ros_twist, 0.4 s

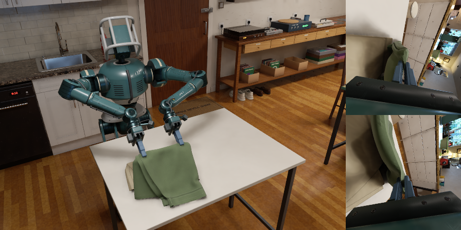R 628 -104 975, 82 -1 -57, 57 0 82, 8. L 628 85 978, 82 -1 -57, 57 -2 82, 7. Base. Camera 1616 -401 1722, -80 36 -47, 43 90 -3

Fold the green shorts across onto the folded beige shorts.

right_twist: {linear: {x: -0.049, y: 0.000, z: -0.038}, angular: {x: 0.00, y: 0.00, z: 0.00}}
right_gripper: {position: 0.006}
left_twist: {linear: {x: -0.047, y: 0.000, z: -0.039}, angular: {x: 0.00, y: 0.00, z: 0.00}}
left_gripper: {position: 0.005}
cmd_vel: {linear: {x: 0.000, y: 0.000}, angular: {z: 0.000}}
